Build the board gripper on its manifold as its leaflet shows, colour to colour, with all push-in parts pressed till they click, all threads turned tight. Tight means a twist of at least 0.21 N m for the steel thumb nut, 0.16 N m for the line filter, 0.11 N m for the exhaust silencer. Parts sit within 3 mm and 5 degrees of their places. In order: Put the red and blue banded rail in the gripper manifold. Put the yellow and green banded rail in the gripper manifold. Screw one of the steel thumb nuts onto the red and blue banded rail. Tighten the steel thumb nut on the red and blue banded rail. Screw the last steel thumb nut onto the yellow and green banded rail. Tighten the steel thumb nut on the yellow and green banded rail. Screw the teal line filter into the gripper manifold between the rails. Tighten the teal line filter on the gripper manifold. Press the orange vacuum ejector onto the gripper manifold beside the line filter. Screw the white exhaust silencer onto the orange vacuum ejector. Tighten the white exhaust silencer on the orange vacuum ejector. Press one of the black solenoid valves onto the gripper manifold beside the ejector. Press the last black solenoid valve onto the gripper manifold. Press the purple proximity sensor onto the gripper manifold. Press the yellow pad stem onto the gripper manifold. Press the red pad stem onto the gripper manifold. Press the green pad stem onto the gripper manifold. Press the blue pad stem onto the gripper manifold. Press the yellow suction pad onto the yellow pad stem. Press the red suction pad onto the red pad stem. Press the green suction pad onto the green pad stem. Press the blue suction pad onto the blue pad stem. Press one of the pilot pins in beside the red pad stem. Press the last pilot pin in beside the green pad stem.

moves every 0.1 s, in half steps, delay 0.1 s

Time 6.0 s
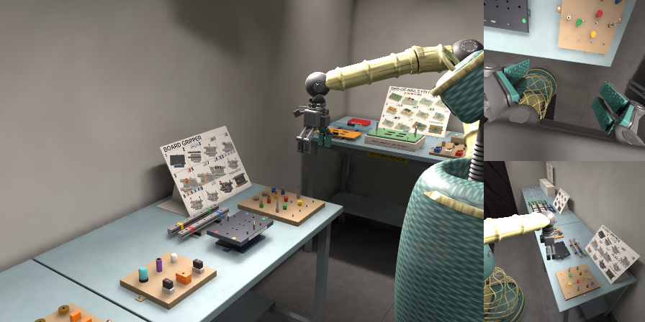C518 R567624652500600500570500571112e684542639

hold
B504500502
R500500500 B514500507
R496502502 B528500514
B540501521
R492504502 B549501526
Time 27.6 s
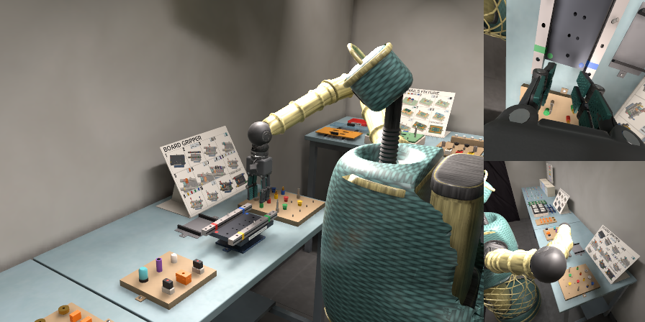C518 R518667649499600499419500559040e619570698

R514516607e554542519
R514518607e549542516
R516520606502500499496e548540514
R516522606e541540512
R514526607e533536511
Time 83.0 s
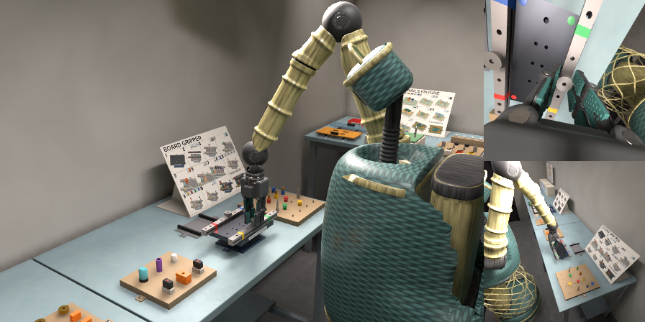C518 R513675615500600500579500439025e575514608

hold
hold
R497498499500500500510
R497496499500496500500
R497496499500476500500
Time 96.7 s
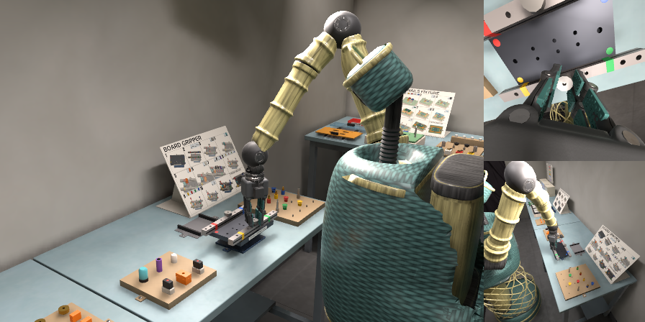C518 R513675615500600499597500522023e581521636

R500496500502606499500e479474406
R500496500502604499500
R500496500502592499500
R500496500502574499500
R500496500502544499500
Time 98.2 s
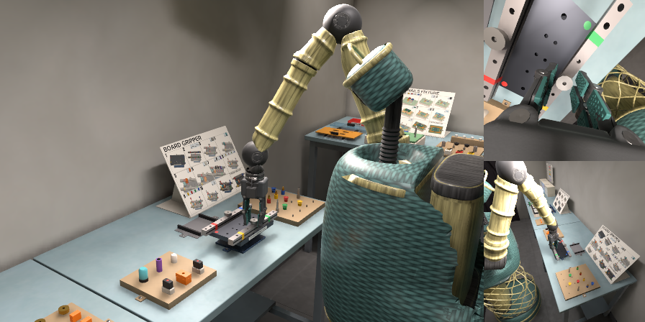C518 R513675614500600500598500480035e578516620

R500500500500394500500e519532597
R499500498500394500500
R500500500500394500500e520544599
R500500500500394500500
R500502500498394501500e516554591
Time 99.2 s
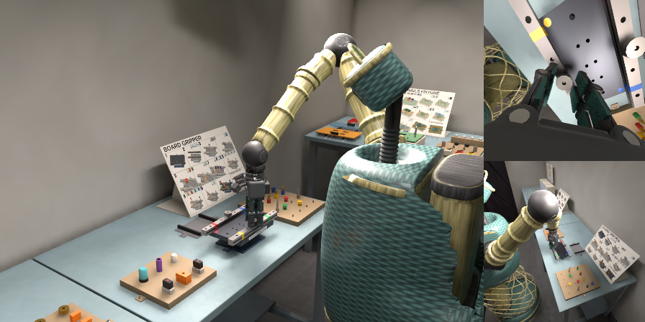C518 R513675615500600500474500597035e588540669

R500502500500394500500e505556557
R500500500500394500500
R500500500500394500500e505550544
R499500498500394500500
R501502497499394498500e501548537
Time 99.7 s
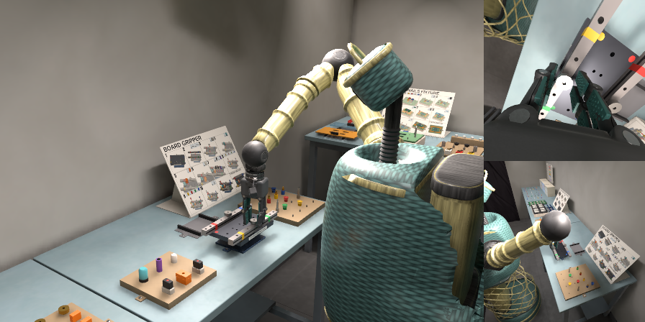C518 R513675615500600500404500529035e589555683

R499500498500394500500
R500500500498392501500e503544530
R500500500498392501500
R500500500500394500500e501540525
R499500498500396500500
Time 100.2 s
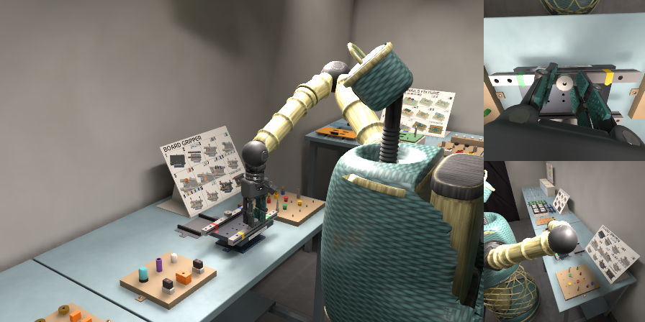C518 R513675615500600500425500434035e590567692

R499500498500394500500e500536521
R500500500500398500500
R500502500500410500500e499530517
R499500498500428500485
R499500498500458500500
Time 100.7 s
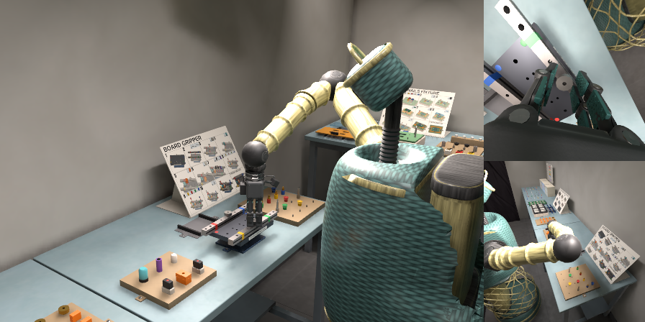C518 R513675615500600500507500400035e590576697

hold
R500500500500498500500
hold
hold
R500500500500522500500
R500500500500548500500e501490496
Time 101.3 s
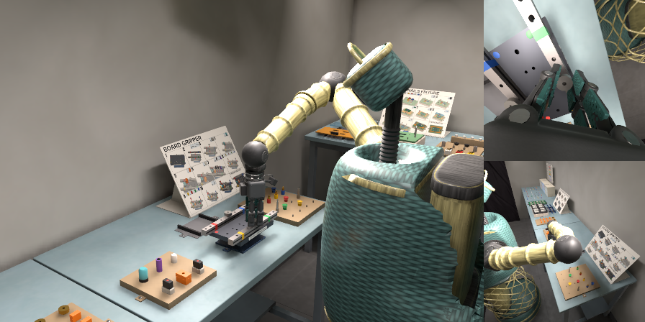C518 R513675615500600500519500402024e590577698

R499500498500574500500
R499500498500592500500e500474485
R499500498500600500500
R499500498500602500500e500468481
R499500498500604500500
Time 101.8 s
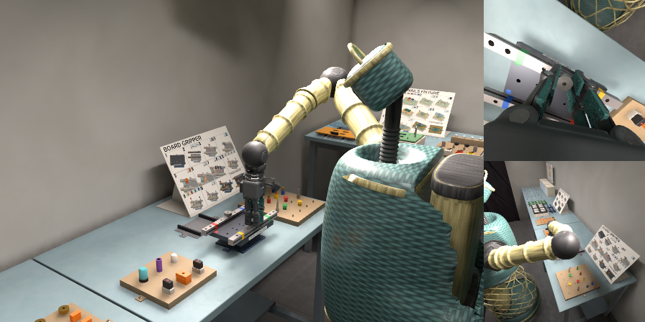C518 R513675615500600500450500413023e590571694

R499500498500606500500e499462477
R499500498502606499500
R499500498501606497500e496460472
R499498498499606498500
R501498497500608500500e498456467
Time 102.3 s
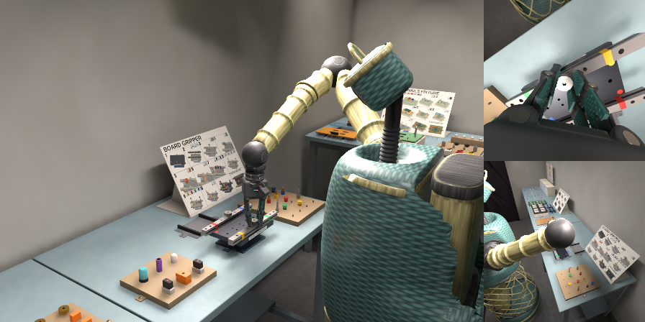C518 R513675615500600500400500495023e589561688

R501498497502608499500
R501498497502606499500e495452458
R501498497500606500500
R501498497499608498500
R501498497499606498500e491446442
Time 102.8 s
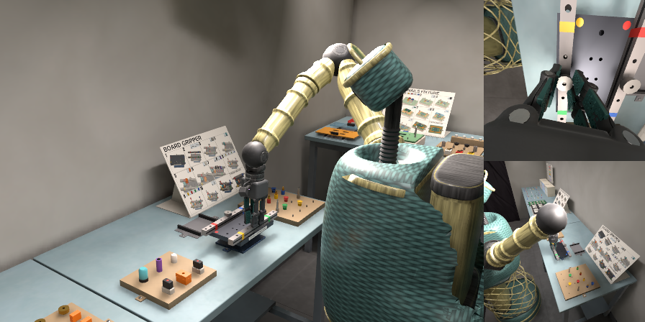C518 R513675615500600500443500582023e589548677

R501498497501606497500e490446440
R501498497502606499500
R501498497502608499500e488444422
R501498497502608499500
R501498497499606498500
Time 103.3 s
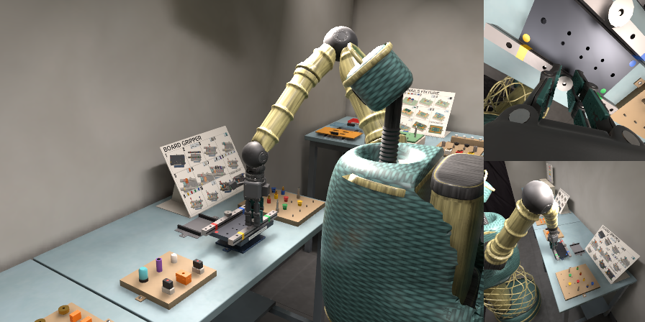C518 R513675615500600500540500591023e586533659

R501498497499606498500e482452409
R501498497502606499500e482456407
R501498497502606499500
R501496497501606497500
R501496497501606497500e479472404
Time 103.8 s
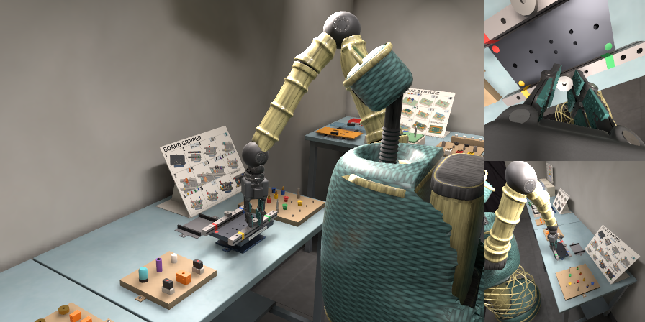C518 R513676614500600499599500514023e581521635

R501496497502606499500
R501496497502594499500e483482417
R501496497502576499500
R502496499502546499500
R502496499500518500500
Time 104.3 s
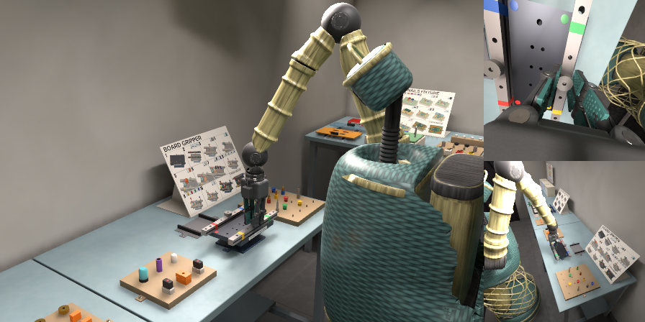C518 R513676614500600500572500431023e575515612

hold
hold
R501496497499498498512
R501496497501494497500
R501498497500476500500
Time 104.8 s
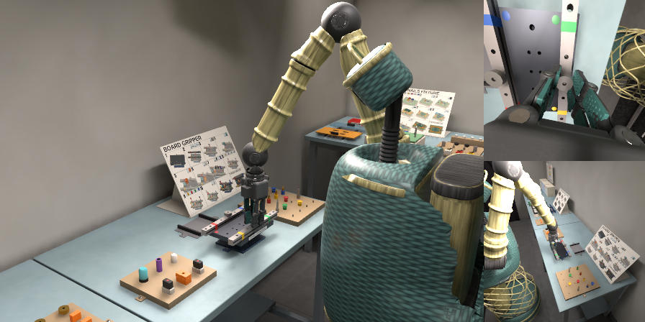C518 R513676614500600500566500425024e575515610

R500500500500454500500e511506543
R501502502500426500500
R500500500500404500500
R499500498500394500500e521524596
R499500498500392500500
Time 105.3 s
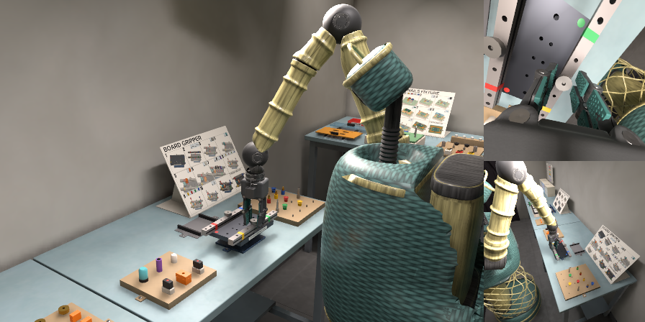C518 R513675614500600500595500470035e578517622

R501502502497394499500
R500500500498394501500e520540599
R499500498500396500500e517546597
R499500498500394500500
R500500500500394500500e514554588
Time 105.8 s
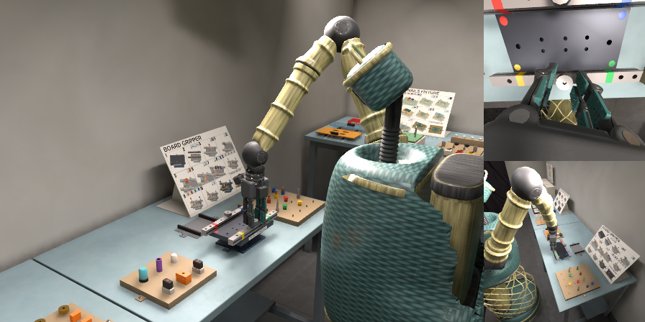C518 R513675614500600500576500565035e584527649

R500500500500394500500
R499500498500394500500e511558576
R499500498498394501500
R500502500498392501500e509558564
R500502500500394500500e505554557
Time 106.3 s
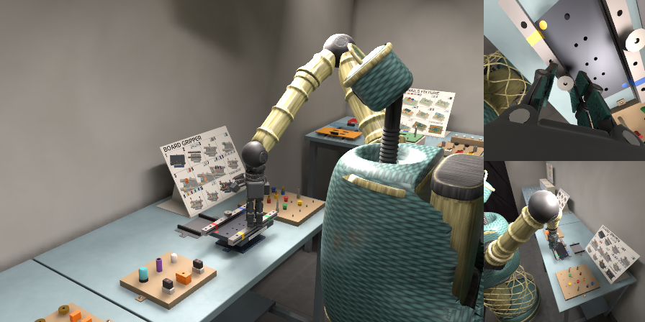C518 R513675614500600500484500599035e588542671

R499500498500394500500
R499500498500394500500e506550546
R500500500500394500500
R500500500498394501500e504548539
R499500498498394501500
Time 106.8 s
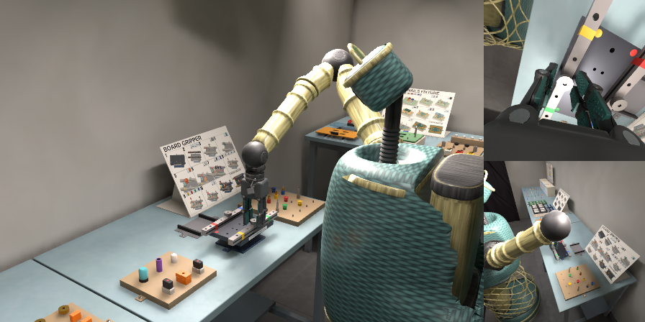C518 R513675615500600500408500539035e589556684

R500502500500394500500e501544531
R500500500500394500500
R500500500500394500500e502540527
R499500498500394500500
R499500498498398501500e501536523
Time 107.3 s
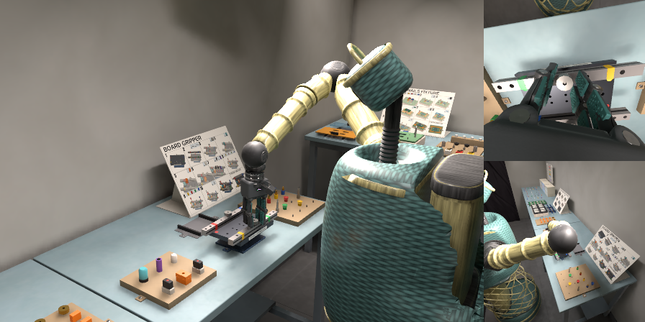C518 R513675615501600500418501442035e590568692

R499500498498398501500
R500502500500400500500e500534519
R500500500500410500500
R500500500500424500485
R500500500500454500500
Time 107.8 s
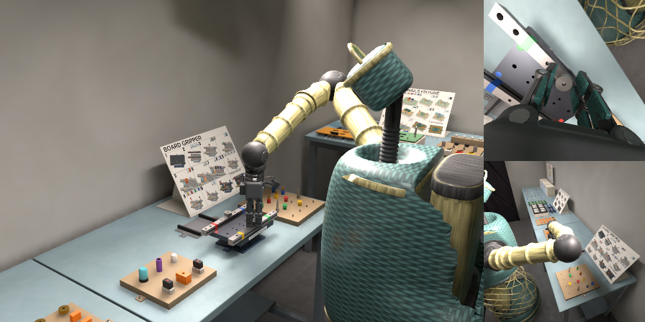C518 R513675615501600500499500400035e590577697

R499500498500484500500
hold
R499500498500500500500
hold
hold
R499500498500522500490e501502502
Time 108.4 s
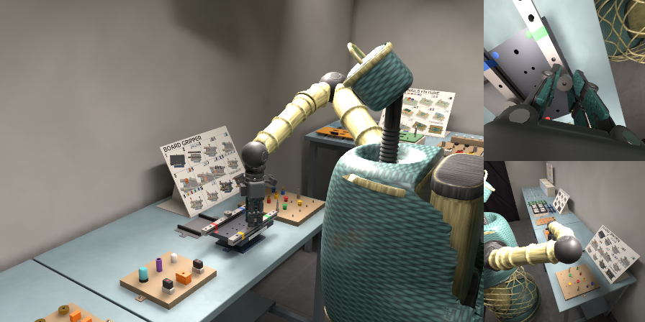C518 R513675615500600500519500402024e590577698

R499500498500548500500
R499500498500574500500
R499500498500594500500e502474487
R499500498500602500500
R499500498500604500500e501468483
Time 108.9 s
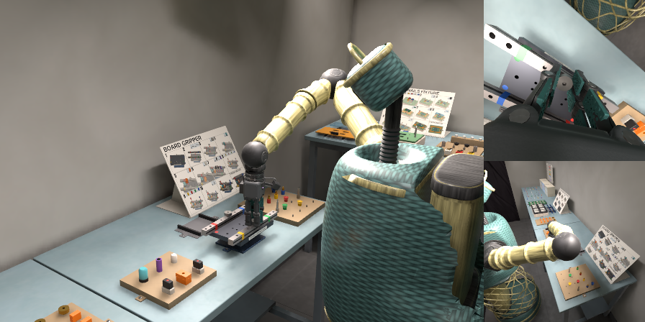C518 R513675615500600500459500409023e590574696

R499500498500602500500
R499500498500602500500e497464478
R499500498502604499500
R499500498502606499500e496462472
R499500498499608498500
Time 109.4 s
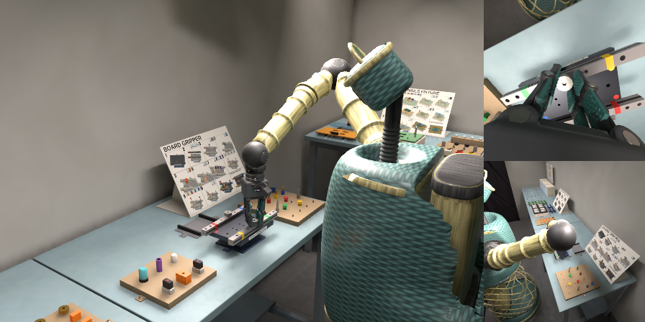C518 R513675615500600500401500484023e589564690

R499500498499608498500e496458468
R499500498502608499500
R499500498502606499500e494452460
R499500498499608498500
R499500498499608498500e493450452
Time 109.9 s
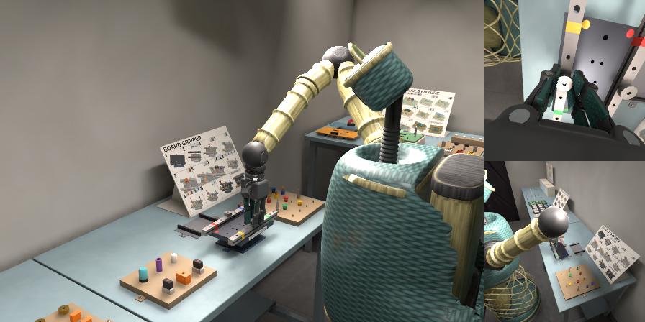C518 R513676615500600500435500576023e589552681

R499500498501600497500
R499500498501592497500e490454449
R501500497500578500500
R501500497500562500500e493468463
R501498497502548499500
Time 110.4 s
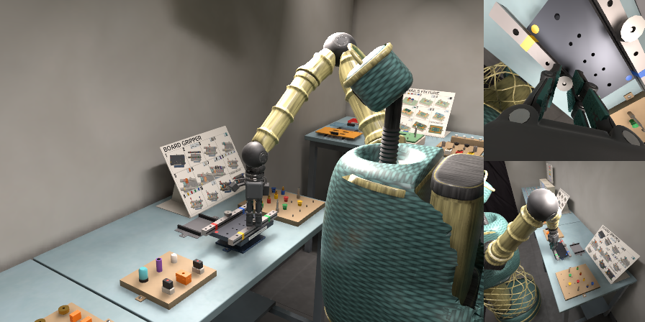C518 R513676615500600500514500599023e587539667

R499498498502536499500
R499498498500520500500
hold
R499498498500502500500
hold
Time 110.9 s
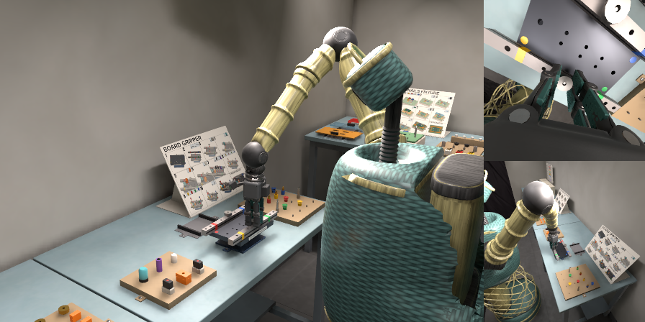C518 R513676615500600500536500593022e586535661

hold
R499498498500506500500e501504504
R499498498500512500500e502500499
R499498498500518500500
R499498498500522500500
R499498498500516500500
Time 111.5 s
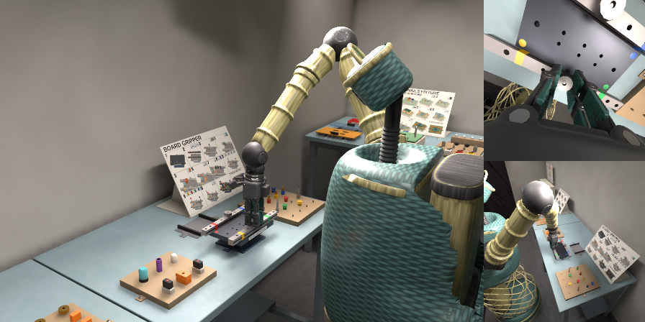C518 R513676615500600500543500590022e586534660

hold
hold
R499498498500510500500
R499498498500516500500
R499498498500520500500
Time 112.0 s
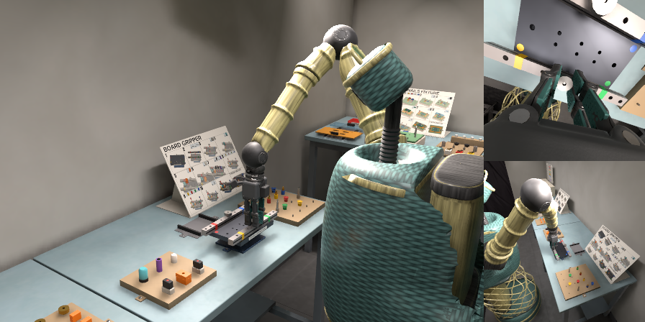C518 R513676615500600500551500586022e585533658

R499498498500522500500
R499498498500514500500
R499498498500506500500
hold
hold
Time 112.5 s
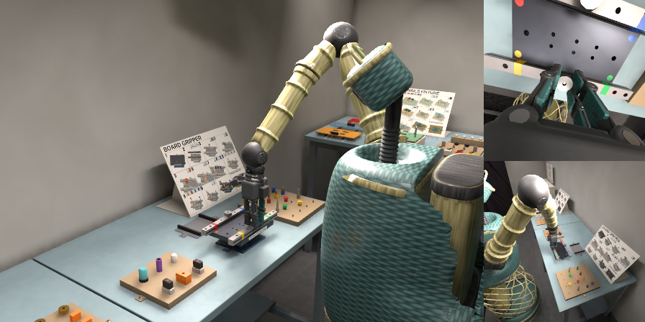C518 R513676615500600500561500579022e585531655

R499498498500502500513
hold
hold
hold
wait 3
R502488499
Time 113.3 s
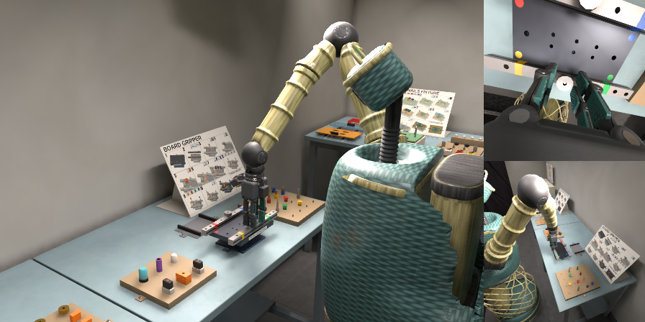C518 R513675614500600500562500578035e585530655

R499474498e523500512
R494468494500498500500e520500511
R481470487500496500500
R462474472500488500500
R445480458500478500500
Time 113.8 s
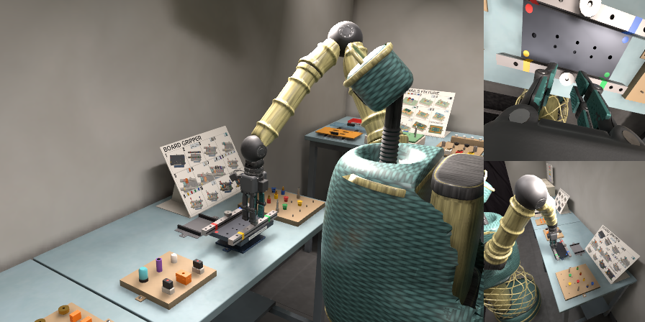C518 R511669613500600500561500579035e588530656

R435490453500470500500e443518497
R433494452500466500500e435526499
R432498450498466501500
R432498448498464501500
R432500448500464500500e433530487
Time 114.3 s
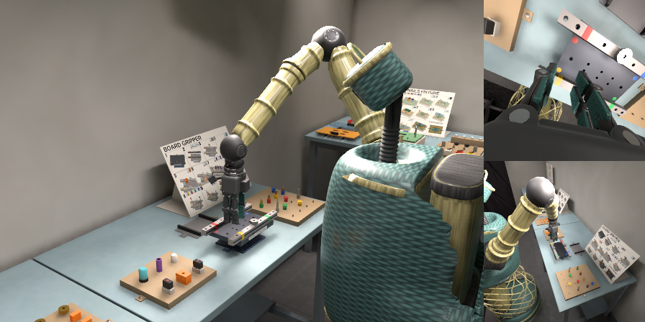C518 R494666601500600500537500593035e573534653

R430504450500464500500e433532487
R432506450499466503500e433534487
R432504448499466503500e435534485
R432504448499464503500e435536480
R432508450500464500500e437538478
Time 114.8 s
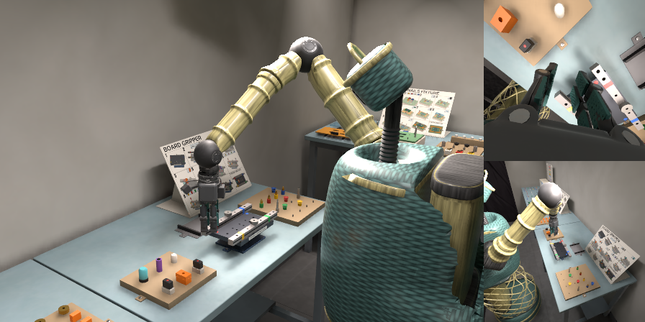C518 R475667587501600500504500600035e554543649

R432508450500464500500e436540476
R432510448499464503500e438542475
R432510450499466503500e440542475
R432512450501466502500e441544470
R432512450501464502500e442546468
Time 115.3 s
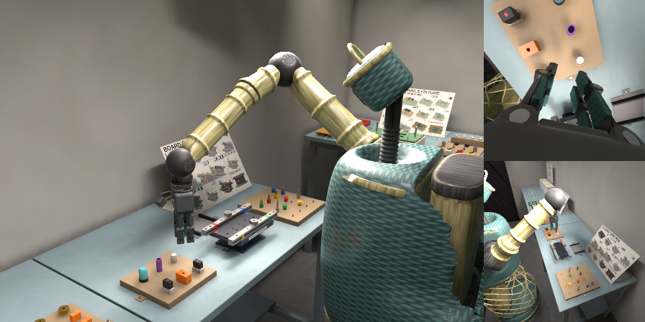C518 R456669573501600500470500595035e536555643

R432514450501464502500e444548467
R432516450499466503500
R435520451498466501500
R440522456500466500500
R448522462501468502500e459546469
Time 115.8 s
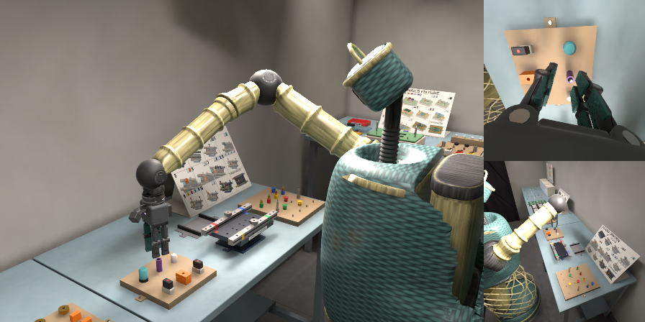C518 R438673559501600500440501580035e520568633

R466520473499478503500
R481518487499486503500
R492512496
R499504498501498502500
hold
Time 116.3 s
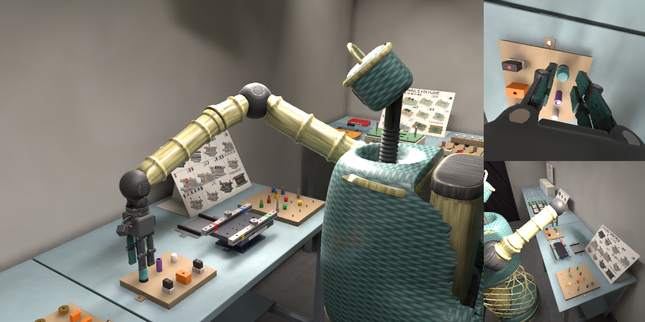C518 R429678553501600500426501567035e513577628

hold
hold
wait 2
R501500502
hold
hold
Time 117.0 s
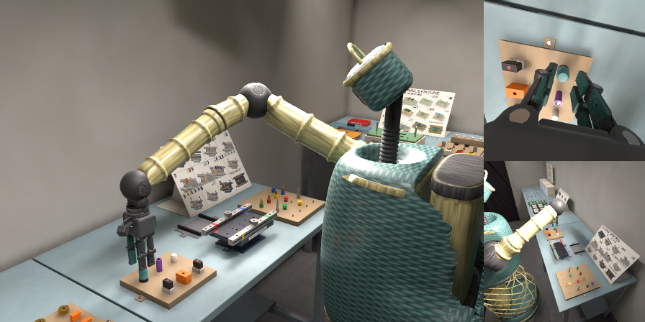C518 R429678553500600500426500567035e513576628

hold
R503516497
R505530496
R503536497
R500530500
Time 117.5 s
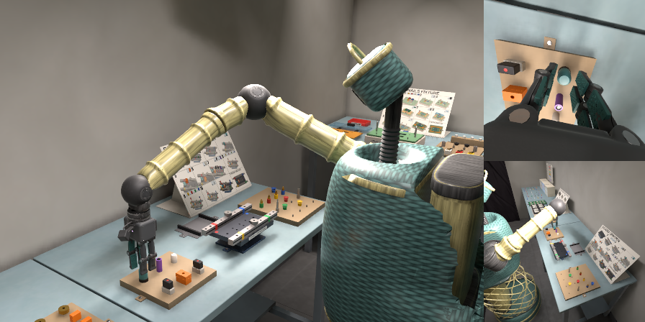C518 R430682552500600500426500567035e512578627

R500518500e494514502
hold
hold
R502498499500500500464
hold
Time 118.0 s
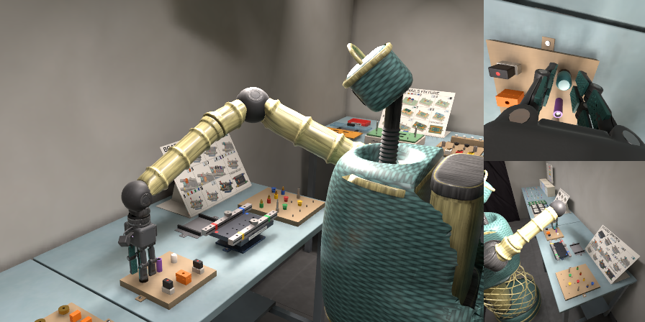C518 R430686552500600500426500567035e511580627

hold
hold
R500500500
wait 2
R500490500
R500478500
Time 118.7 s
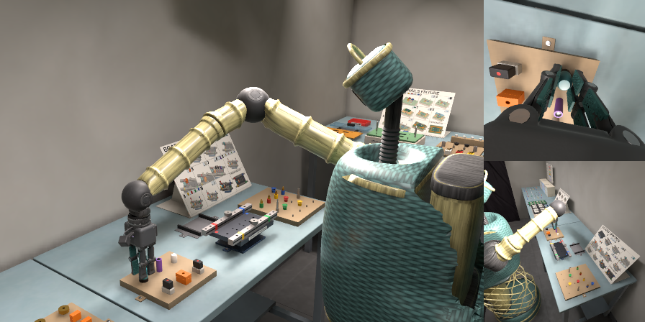C518 R430686552500600500426500567022e511580627

R503468503500498500500
R508462506500494500500
R517456516500484500500e521480527
R529452527500474500500e528480542
R541458538500468500500e535480552
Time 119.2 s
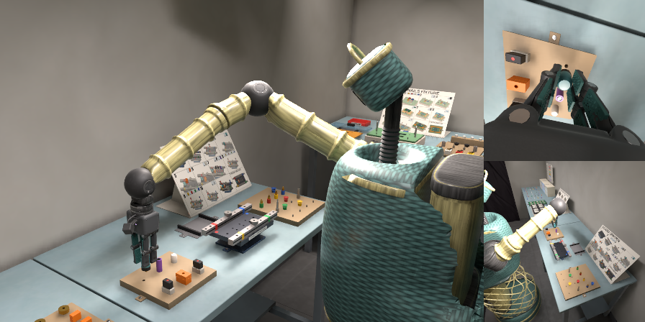C518 R433676555500600500420500560022e515575630

R548466542499466498500e539484557
R550472545499464498500e540488561
R550478547500462500500e540492561
R553482549502462499500e542496562
R555486548501462497500
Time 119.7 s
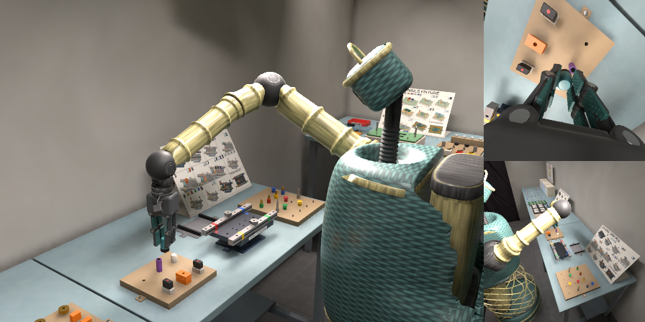C518 R446667567499600500405499530022e526571646

R554488546499462498500
R553490549499464498500
R553494549499464498500e545508559
R555496548499462498500e546512561
R555498548502462499500e547512557
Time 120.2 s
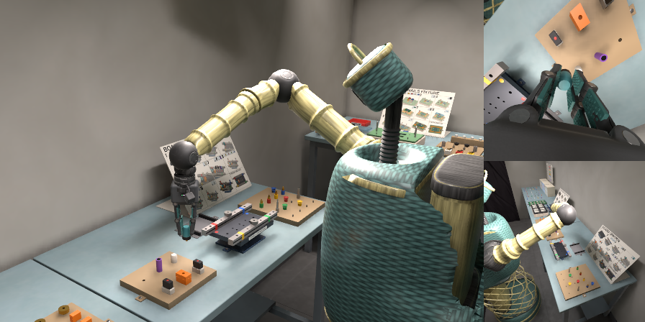C518 R461665580500600499400500495022e539571663

R555498548502464499500e551512556
R555500548499464498500e552514553
R553500551499464498500e554514552
R553504551502462499500e554516552
R555506548502462499500e555518550
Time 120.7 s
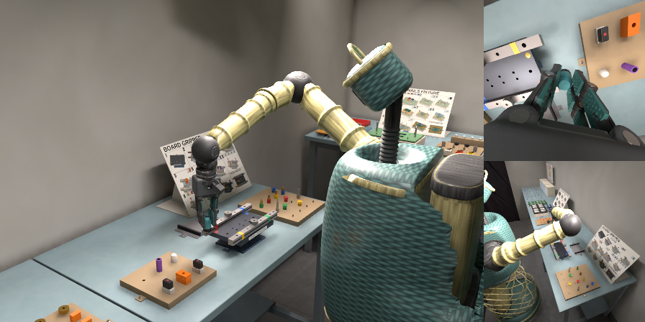C518 R476665594500600500408500461022e553574678

R552510547499464498500e554520546
R549514543499464498500e551524543
R540518536500464500500e542524535
R531522526502468499500e530524529
R515520514502476499500
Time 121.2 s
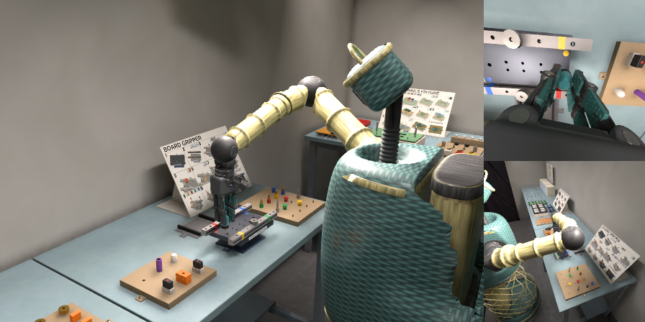C518 R489669606499600500427499431022e568580690

R505518503500484500500
R500510500
R500504500
hold
hold
R499502498
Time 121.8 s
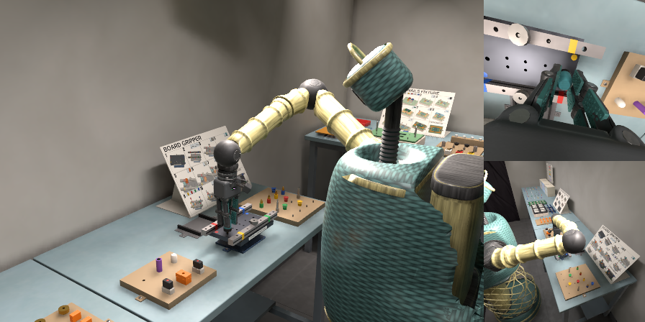C518 R490672607500600500434500425022e569583693

R499504498499500498500
R500508500
R500510500
R500510500
R501510497
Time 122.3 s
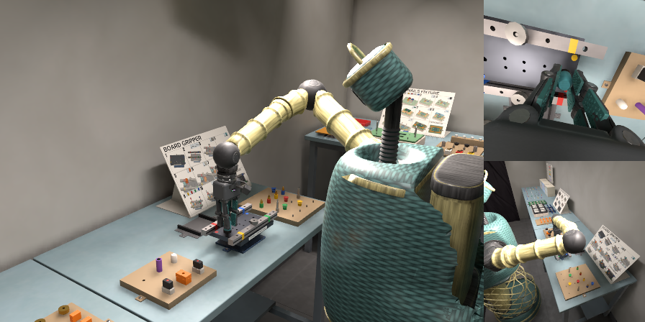C518 R490674607500600500434500425022e569584693

R501506497
R501506497500500500500
hold
hold
R500500500
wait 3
R499502498500522500505
R501506497500548500500e498488492
